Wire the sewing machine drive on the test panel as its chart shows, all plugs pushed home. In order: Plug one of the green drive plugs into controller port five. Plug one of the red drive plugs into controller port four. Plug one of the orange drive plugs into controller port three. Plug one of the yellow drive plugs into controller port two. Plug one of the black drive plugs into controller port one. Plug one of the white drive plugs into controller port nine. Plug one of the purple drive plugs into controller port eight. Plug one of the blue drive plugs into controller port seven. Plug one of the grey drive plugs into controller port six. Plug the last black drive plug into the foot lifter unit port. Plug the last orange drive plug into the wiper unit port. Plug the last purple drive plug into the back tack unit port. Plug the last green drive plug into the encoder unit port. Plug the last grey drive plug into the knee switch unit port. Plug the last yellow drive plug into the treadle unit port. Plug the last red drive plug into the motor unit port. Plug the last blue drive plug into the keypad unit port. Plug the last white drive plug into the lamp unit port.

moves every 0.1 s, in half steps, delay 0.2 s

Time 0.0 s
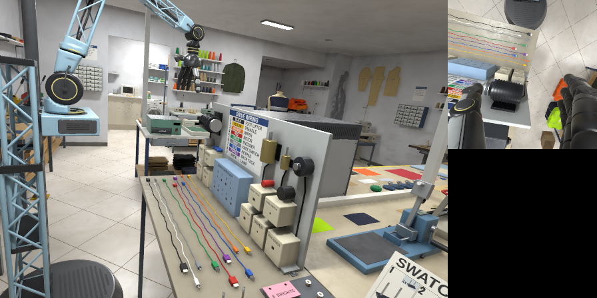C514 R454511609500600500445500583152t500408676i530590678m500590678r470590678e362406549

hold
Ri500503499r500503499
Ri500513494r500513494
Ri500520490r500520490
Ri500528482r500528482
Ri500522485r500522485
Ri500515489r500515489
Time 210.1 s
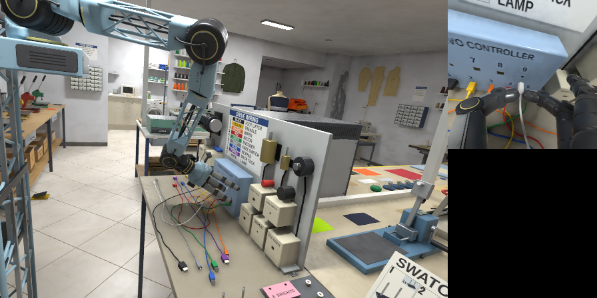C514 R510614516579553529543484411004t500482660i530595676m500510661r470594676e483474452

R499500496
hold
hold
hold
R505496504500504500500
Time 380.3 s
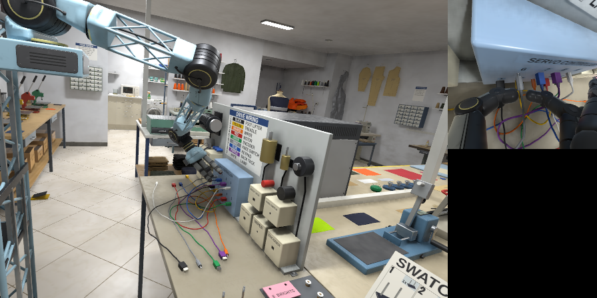C514 R496617550566574484521462410011t500481658i530624657m500516660r470623659e480491477

R503496500t500504500m500495500
R506494501t500500499m500495499
R508492504t500506496i500497502m500491495r500500499
R513492505t500512492i500493506m500481488r500497503
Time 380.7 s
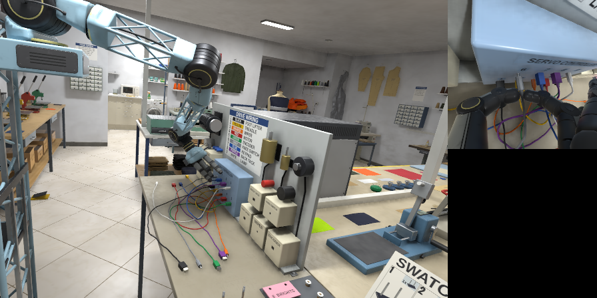C514 R496617550566574484521462410004t500484659i530624657m500511661r470623659e480491477

R516494506t500519488i500493506m500474481r500494505
R518494502t500520487i500492506m500474481r500492506
R521494502t500519488i500492506r500492506
R524494503i500492506r500492506
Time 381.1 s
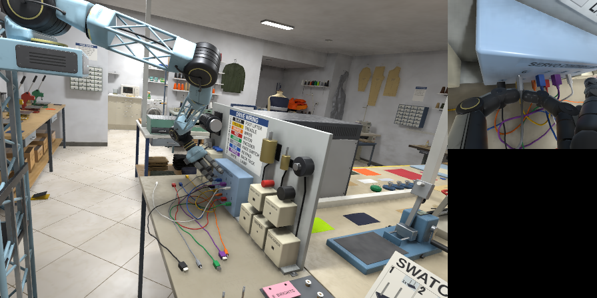C514 R497616551565574485522462410002t500484658i530618662m500509659r470618663e480490477

R525496504i500492505r500492505
R527498503i500492505m500474482
R527498503i500492505
R526500502i500492505r500495503
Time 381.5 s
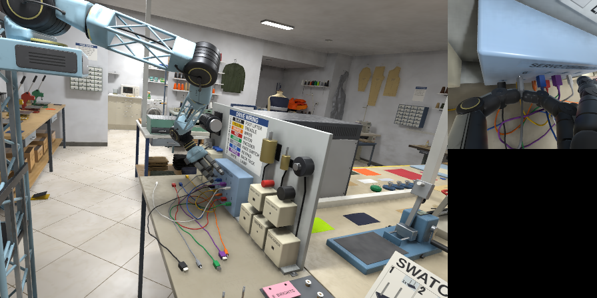C514 R497616551565574485523462410000t500485657i530609669m500508658r470608670e480490478

R526498502i500492504r500493504
R524496500
R519494499i500495502
R515492497
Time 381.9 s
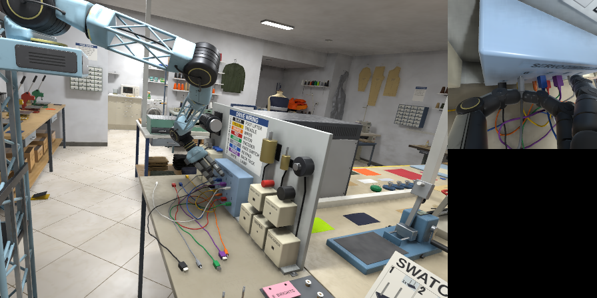C514 R497616552565574485523462410000t500485656i530599674m500508658r470602674e480490478

R512494496i500497501r500498500
hold
R513496498r500498501
Rr500497501
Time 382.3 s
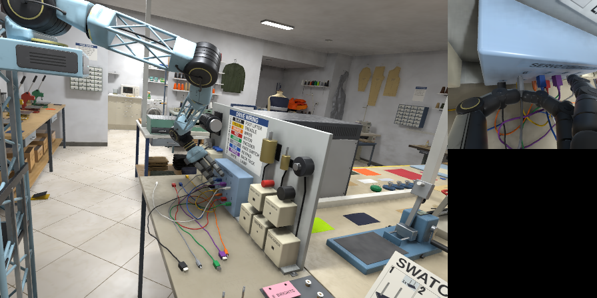C514 R497616551566574485523462410000t500485656i530595676m500507658r470598675e480490478

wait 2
R513498498
R515500497
R514502495
R515502494
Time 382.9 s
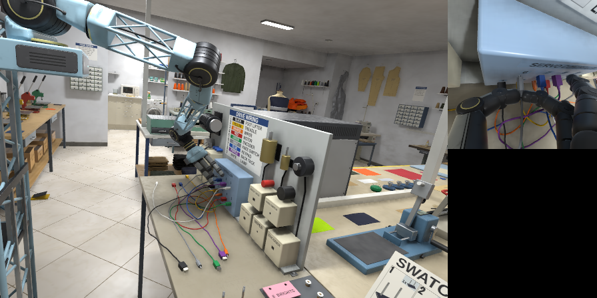C514 R497616551565574485523462410000t500485656i530594676m500507658r470594676e480490478

R515504494
hold
R514502495
R514502495
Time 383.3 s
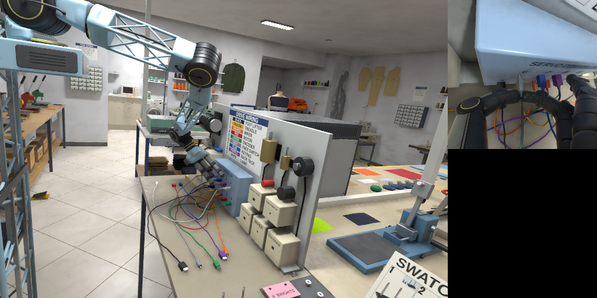C514 R497617551566574485522462410000t500485656i530594676m500507658r470594676e480490478

hold
hold
hold
hold
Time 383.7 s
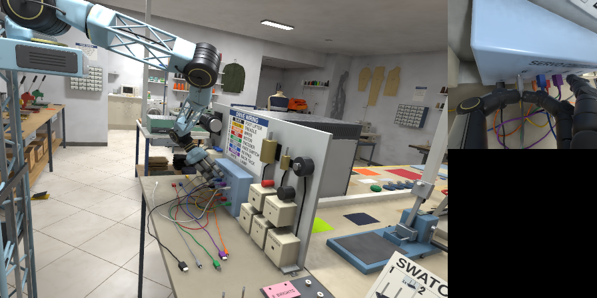C514 R497617551566574485522462410000t500486656i530594676m500507658r470594676e480491477

R516498499
R519498499
R523498498
R520498498
hold
R518498497
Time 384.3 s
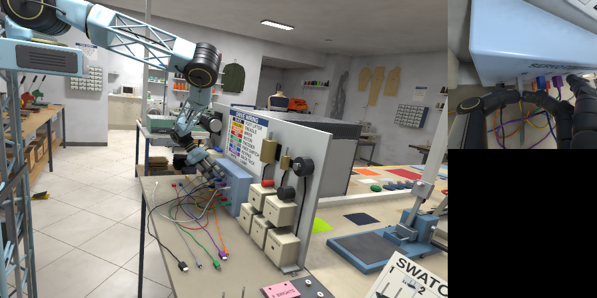C514 R498617551566574485522462410000t500486656i530594676m500507658r470594676e480490478

hold
hold
R518496497
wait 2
R510498500e500506493
R504498502
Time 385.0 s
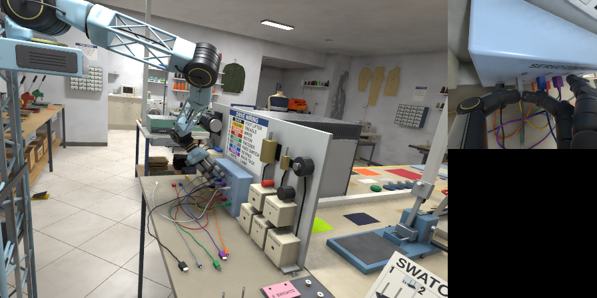C514 R498618551566574485522462410000t500486656i530594676m500507658r470594676e480490478

hold
hold
hold
Rt500515492i500503499m500479486r500503499
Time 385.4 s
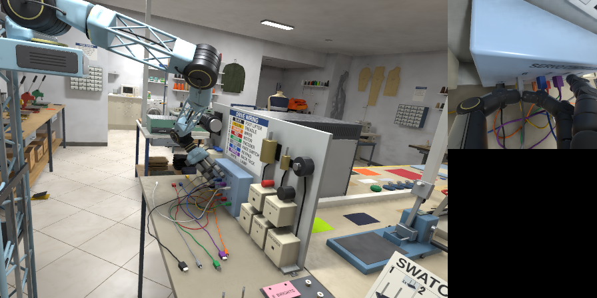C514 R498618551566574485522462410000t500486656i530594676m500507658r470594676e480491477

Rt500504497i500515493m500493494r500513493
Rt500491503i500521488m500511501r500525485
Rt500487502i500521487m500518502
Rt500485503i500516489m500520503r500516489
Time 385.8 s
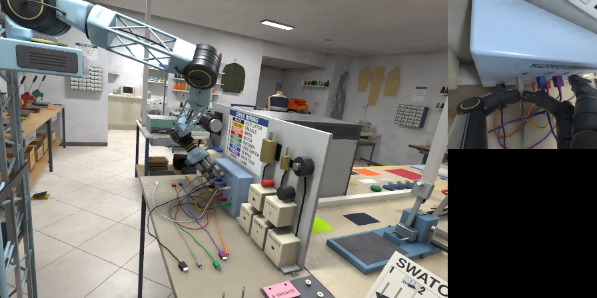C514 R498617551566574485522462410000t500485656i530602673m500508658r470601673e480491477

R502500499t500487502i500512490m500513502r500510492
Rt500495500i500507494m500504500
Rt500499500
Rt500502500m500499500
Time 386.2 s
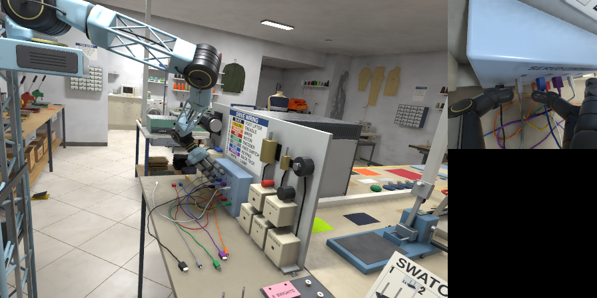C514 R499617551566574485521462410033t500471658i530622659m500527660r470622659e480491477

Rt500502500
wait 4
R496492501
R490478502
R478462513
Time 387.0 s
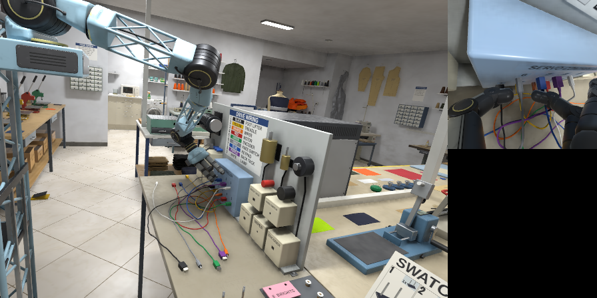C514 R499617551566574484521462410031t500472658i530625657m500526660r470625657e480491477

R462454529
R447450532500502500500
R437446517502508499500e498490518
R440456476503516498500
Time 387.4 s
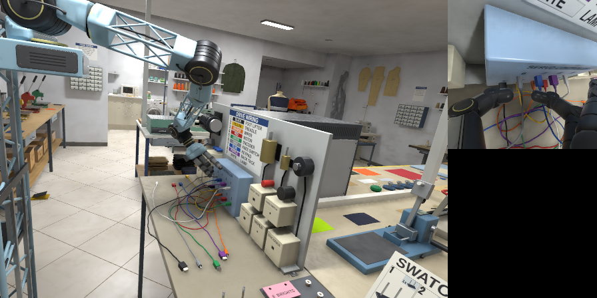C514 R495611553566574485521463410031t500472658i530625657m500526660r470625657e480488479

R456474426504524499500
R473494392504528499500
R484504379506530498500e507516415
R489510379505530497500e503522410
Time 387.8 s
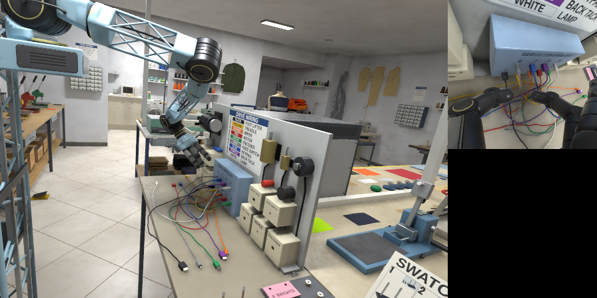C514 R483602550565574481512465407031t500472658i530625657m500526660r470625657e481486477

R494514380505532497500e500520410
R500516381505532497500e496518407
R503520381505532497500e492518408
R503520381504532495500e490514409
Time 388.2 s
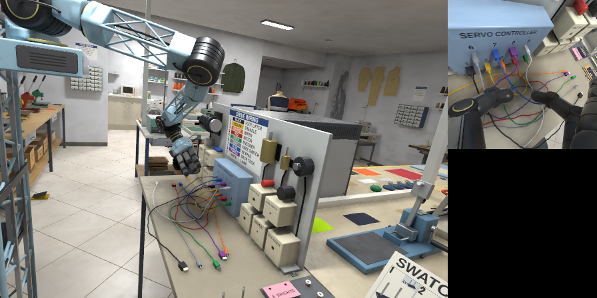C514 R481604526561574471492469405031t500472658i530625657m500526660r470625657e482489459

R503520381504532495500e487514407
R503520381504530495500e483512405
R504518383504530495500e479510403
R504518383504530495500e475506405
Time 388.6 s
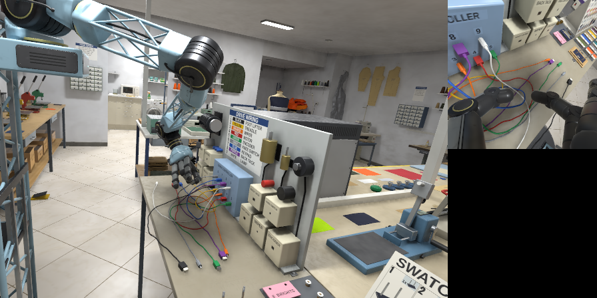C514 R481608501555574461471474408031t500472658i530625657m500526660r470625657e480492440

R504520383504532495500e472506407
R503520381501532494500e470504411
R503520381501530494500e466504412
R502522384503530493500e462504414
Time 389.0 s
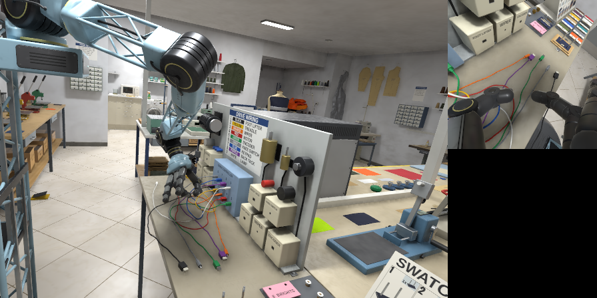C514 R482612477549573453451478416031t500472658i530625657m500526660r470625657e475493420

R500530385503530493500e459508416
R497540390503530493500e457516425
R493552395501528494500e457524435
R491558406501526494500
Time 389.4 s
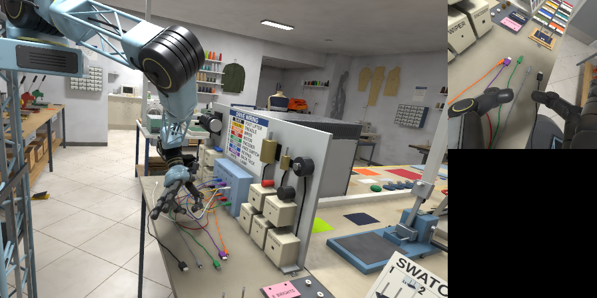C514 R482617453541572444433482428031t500472658i530625657m500526660r470625657e467494403

R491560421501522494500
R492550440500518497500
R493536459500512497500
R497520478502506499500
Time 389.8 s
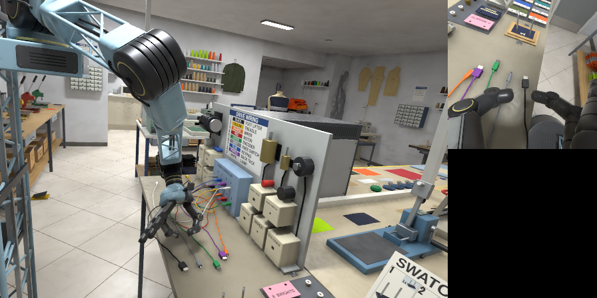C514 R481628434533571438420486441031t500472658i530625657m500526660r470625657e459500392

R497510492
hold
hold
hold
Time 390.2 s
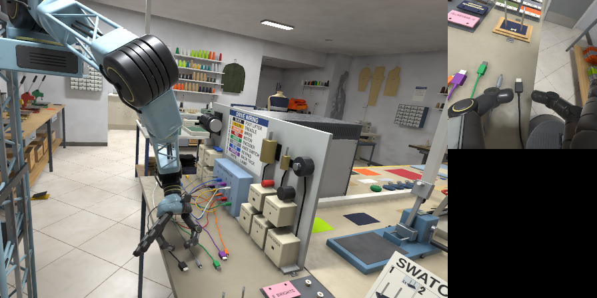C514 R480633428530572437417487446031t500472658i530625657m500526660r470625657e456503389

R504512495500502500500
R509528489
R511540485
R511542488500502500500e492530506
R506538491
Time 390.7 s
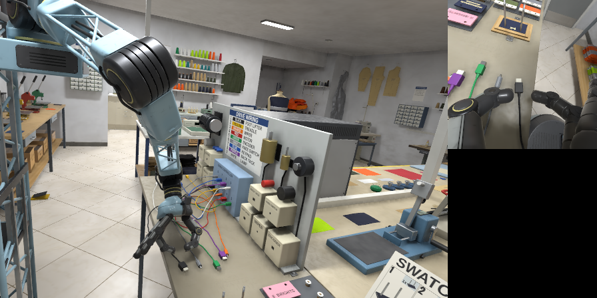C514 R481636427529572437417487446031t500472658i530625657m500526660r470625657e456504389

R500530497
R500516500
hold
hold
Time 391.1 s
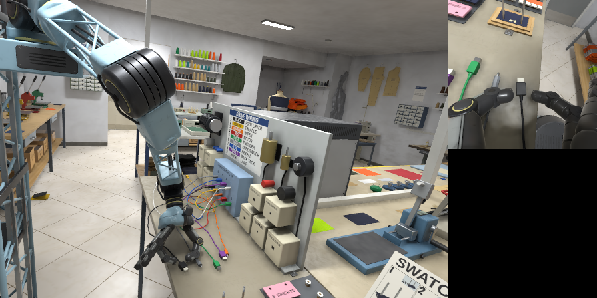C514 R482643425529571436416487447031t500472658i530625657m500526660r470625657e455509391

hold
hold
Rt500499501
R500504497
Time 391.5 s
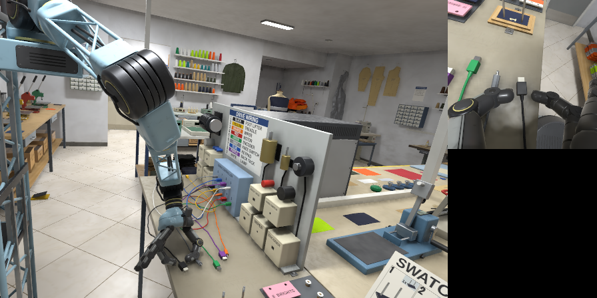C514 R482644425529572437416488447030t500473657i530625657m500526660r470625657e455510391

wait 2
Rt500499500
Rt500501500m500498500
Rt500505500m500495500e508498511
R502504499e515492519
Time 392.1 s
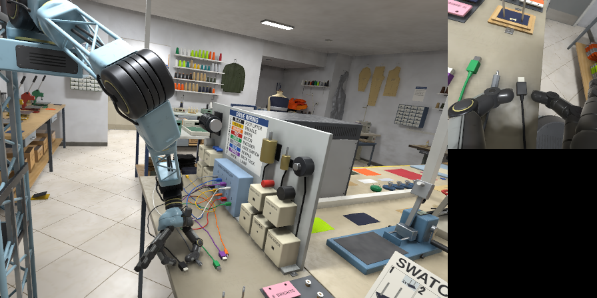C514 R482644425530572437416488447030t500473658i530625657m500526660r470625657e454509390

Rm500495500e514492517
Rt500504500m500495500
Rm500495500
Rt500503500m500495500
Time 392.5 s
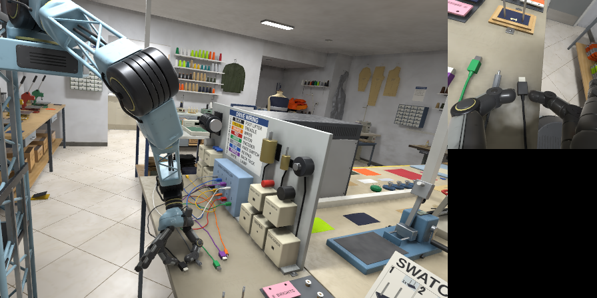C514 R482644425530572437416488447021t500476658i530625657m500521660r470625657e456508392

Rt500504500m500495500
Rt500503498i500499501m500494497r500499501
Rt500510494i500494505m500483490r500494505
Rt500517490i500493506m500473482r500493506
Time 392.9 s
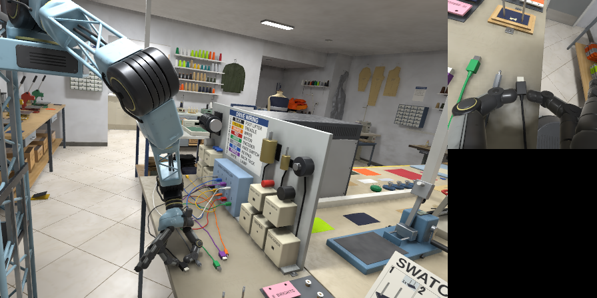C514 R482644425529572437416488447015t500479658i530625657m500517661r470625657e456508392

Rt500518489i500493506m500471481r500493506
Ri500492506m500472482r500492506
Rt500519489i500492506r500492506e508496509
Ri500492506r500492506e515488514
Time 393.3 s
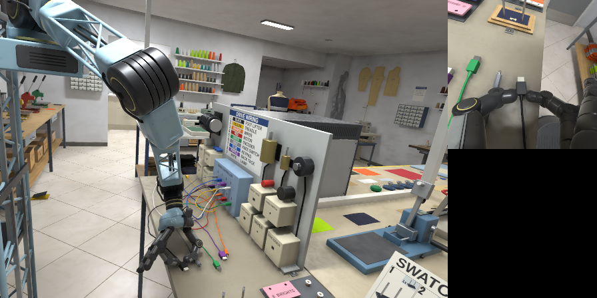C514 R482644425529572437416487447013t500479658i530618663m500515659r470618663e457508393

Ri500492505m500472482r500492505
Ri500492505r500492505
Ri500493504r500493504
Ri500493504m500471482r500493504
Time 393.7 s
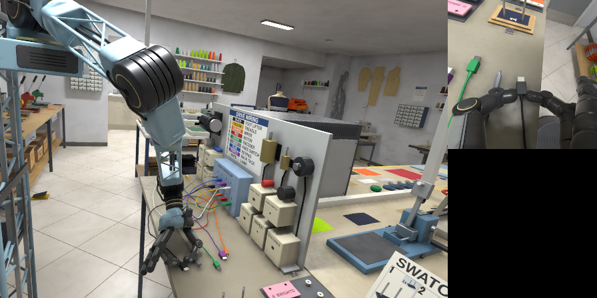C514 R482644425529572437416487447013t500479658i530608670m500516659r470608670e458506394

hold
R499500498i500495503r500495502
R499494498
R499486498t500520488i500497501m500471481r500497501
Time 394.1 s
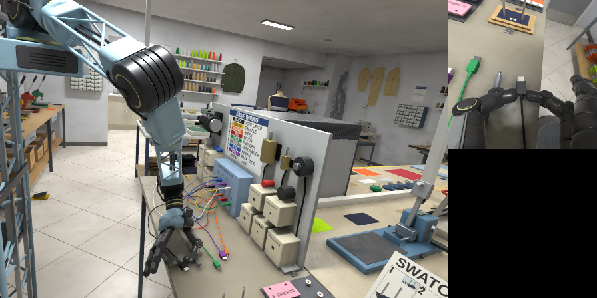C514 R482644425529572437416487447013t500479658i530601674m500515660r470601674e458506394

R500474500t500519489i500499500m500473483r500496502
R501466502t500516492i500497501m500477487r500493503
R501462502t500512494i500494502m500482491r500492503
R500464500t500510494i500495502m500485492r500495502
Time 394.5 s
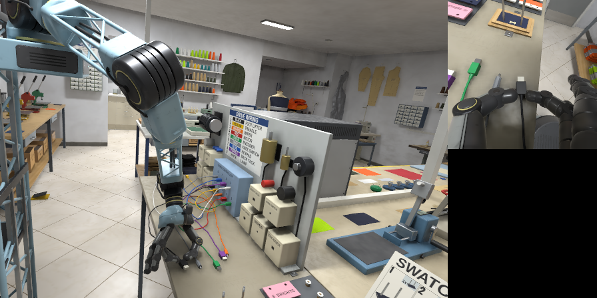C514 R482641425529572436416487447013t500479658i530597675m500515660r470596676e459504393

R499470498t500510494r500499500
R500478497r500502499
R500490500i500501500r500503499
hold
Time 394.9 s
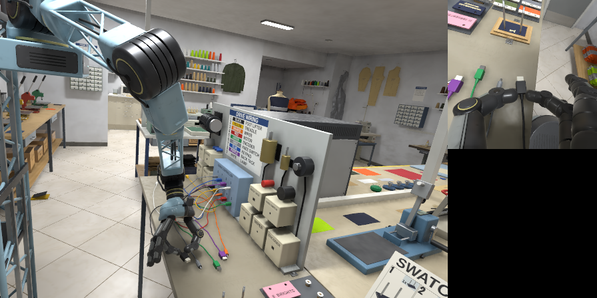C514 R482634425529572437416487447012t500480659i530593677m500515661r470591678e460499392

hold
hold
R503494505500494500500
R510490510500486500500
R517482517500476500500
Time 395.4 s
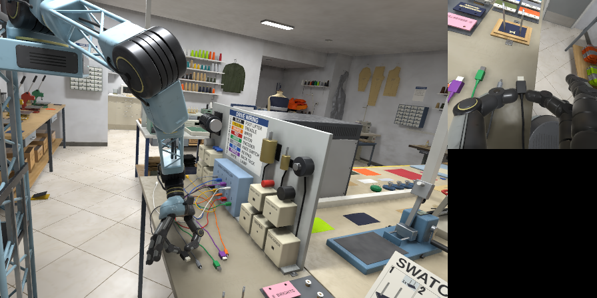C514 R482633425529572436416487447012t500480659i530594677m500515661r470594677e460498391

R523478523500470500500
R527472528502464499500t500510494i500501499m500483490r500501499
R531470530502460499500t500512493m500480488e516456509
R531474534502460499500t500514492m500477486
